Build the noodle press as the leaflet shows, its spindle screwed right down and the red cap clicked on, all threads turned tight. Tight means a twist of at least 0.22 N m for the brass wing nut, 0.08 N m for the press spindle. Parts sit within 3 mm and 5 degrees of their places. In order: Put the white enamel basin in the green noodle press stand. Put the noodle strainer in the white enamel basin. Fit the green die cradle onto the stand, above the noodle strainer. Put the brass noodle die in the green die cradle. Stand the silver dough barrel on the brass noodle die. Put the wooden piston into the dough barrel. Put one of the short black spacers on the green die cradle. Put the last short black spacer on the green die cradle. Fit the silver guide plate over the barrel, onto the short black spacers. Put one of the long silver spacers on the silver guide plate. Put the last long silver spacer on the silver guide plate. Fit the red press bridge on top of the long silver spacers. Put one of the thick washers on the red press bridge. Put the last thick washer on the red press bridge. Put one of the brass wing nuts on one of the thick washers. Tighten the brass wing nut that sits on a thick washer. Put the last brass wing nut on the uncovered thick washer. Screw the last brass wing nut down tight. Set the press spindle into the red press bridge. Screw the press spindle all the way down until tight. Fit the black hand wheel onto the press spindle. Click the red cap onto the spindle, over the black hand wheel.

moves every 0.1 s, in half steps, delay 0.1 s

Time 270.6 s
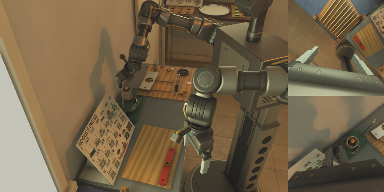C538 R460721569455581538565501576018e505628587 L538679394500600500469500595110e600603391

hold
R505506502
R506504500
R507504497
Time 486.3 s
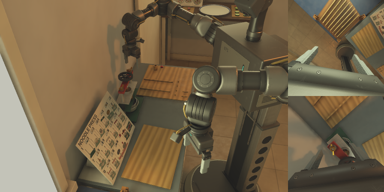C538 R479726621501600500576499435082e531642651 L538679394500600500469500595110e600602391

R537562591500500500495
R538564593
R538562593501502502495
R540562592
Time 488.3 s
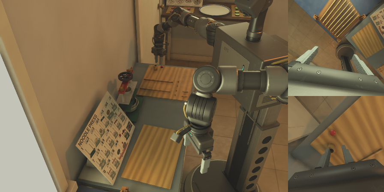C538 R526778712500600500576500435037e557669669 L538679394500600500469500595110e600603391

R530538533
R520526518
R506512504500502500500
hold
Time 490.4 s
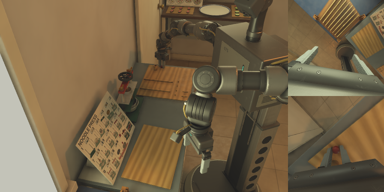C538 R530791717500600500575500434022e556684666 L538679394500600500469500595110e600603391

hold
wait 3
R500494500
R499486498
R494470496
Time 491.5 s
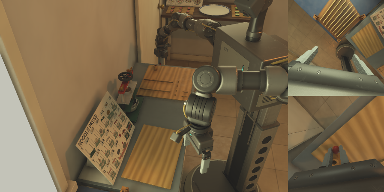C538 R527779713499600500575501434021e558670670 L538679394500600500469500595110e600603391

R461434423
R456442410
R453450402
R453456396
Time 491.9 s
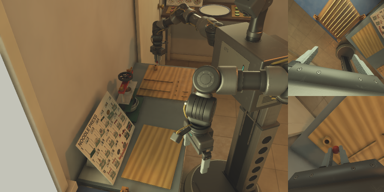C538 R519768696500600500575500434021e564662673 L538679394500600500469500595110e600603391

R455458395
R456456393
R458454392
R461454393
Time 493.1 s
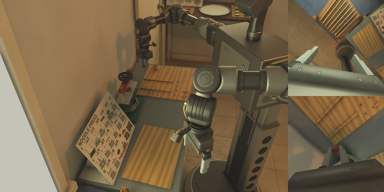C538 R495739635500600500575500434021e545658664 L538679394500600500469500595110e600602391

R460448413e438450456
R457444405e430444441
R452444403e428438431
R445446403e432430424
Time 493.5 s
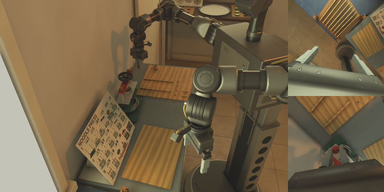C538 R487730619500600500575500434021e535651656 L538679394500600500469500595110e600602391

R442450405e438426417
R440458412e443440415
R442470422e449462419
R449484436
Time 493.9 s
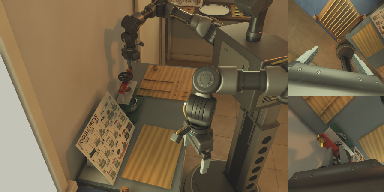C538 R474720599500600500575500434021e519636636 L538679394500600500469500595110e600602391

R458496452
R471504470
R483508485
R493506494
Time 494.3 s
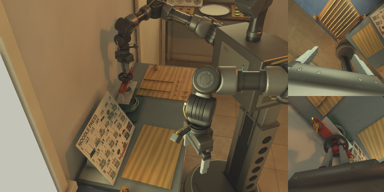C538 R468720592501600500575499434021e515635628 L538679394500600500469500595110e600602391

R497504499
hold
R500500500
hold
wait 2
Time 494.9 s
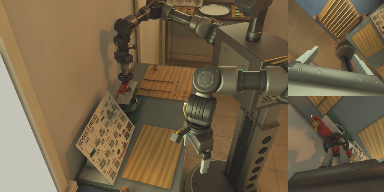C538 R467721592500600500575500434021e514636627 L538679394500600500469500595110e600602391

hold
R500502500
R502506499
R502510499
R502510499
R500510500
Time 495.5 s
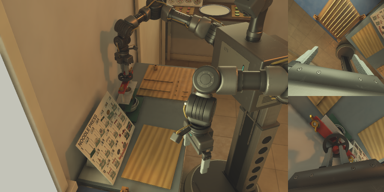C538 R467722591500600500575500434021e514637627 L538679394500600500469500595110e600602391

R500512500
R500512500
R500512500
hold
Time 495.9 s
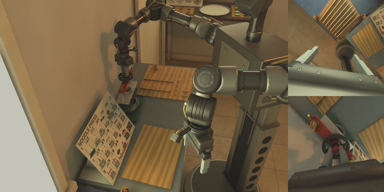C538 R467724591500600500575500434021e513638627 L538679394500600500469500595110e600602391

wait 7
R500504500
R500508500
R500510500
R500512500
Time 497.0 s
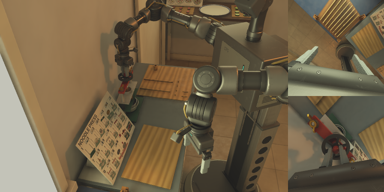C538 R467725591500600500575500434021e513638627 L538679394500600500469500595110e600602391

hold
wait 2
R501506502
R501502502
R501498502
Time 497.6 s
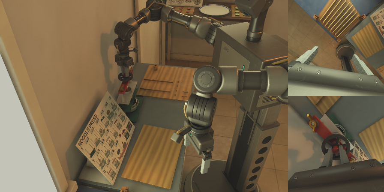C538 R467725591500600500575500434021e513638627 L538679394500600500469500595110e600602391

R500496500
R500494500
hold
hold
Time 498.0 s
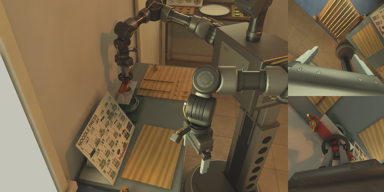C538 R467725591500600500575499434021e513638627 L538679394500600500469500595110e600602391

hold
hold
R502498499
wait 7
R500500500500500500513
hold
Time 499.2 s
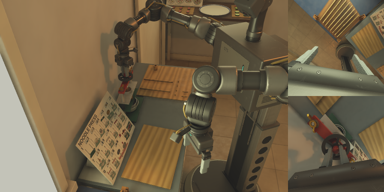C538 R467725591500600500575500434021e513638627 L538679394500600500469500595110e600602391

hold
hold
R500498500
R500492500
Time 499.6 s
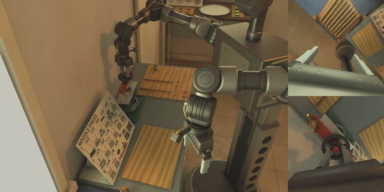C538 R467725591500600500575500434034e513638627 L538679394500600500469500595110e600602391

R503482501500498500504
R506470504
R511456511500500500513e514468509
R517442521e524456517
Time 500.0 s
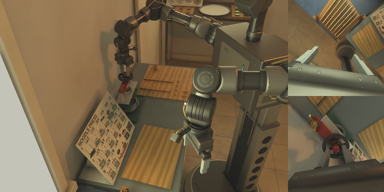C538 R468721592500600500576500435045e515635628 L538679394500600500469500595110e600602391

R528434534500500500520e534448527
R540430549e545456545
R551432560502500499524e553462554
R555442564e560464556
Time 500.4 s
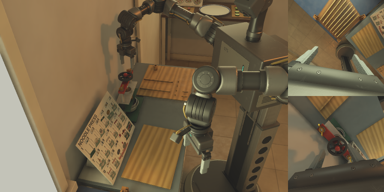C538 R472710598500600500576500435071e521628633 L538679394500600500469500595110e600602391

R554454563500500500513e559470552
R546466551
R534474538
R520484524
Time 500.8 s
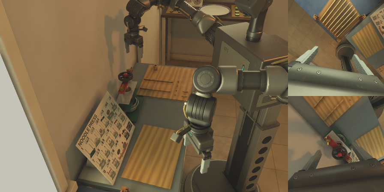C538 R484699610499600499576500435098e534623646 L538679394500600500469500595110e600602391

R510492513e511492506
R504498505
R503500501502500499503
hold
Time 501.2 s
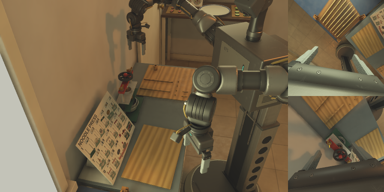C538 R486698613500600500576500435098e536622647 L538679394500600500469500595110e600602391

hold
hold
hold
hold
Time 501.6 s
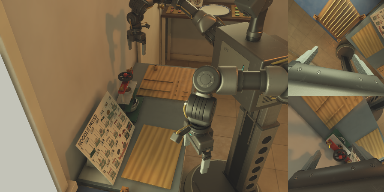C538 R486698613500600500576500435101e536622647 L538679394500600500469500595110e600602391

hold
R500498500
hold
hold
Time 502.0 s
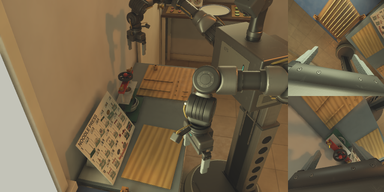C538 R486697613500600500576500435101e536622647 L538679394500600500469500595110e600602391

hold
hold
hold
hold
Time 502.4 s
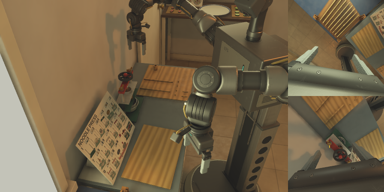C538 R486697613500600500576500435101e536622647 L538679394500600500469500595110e600602391

done
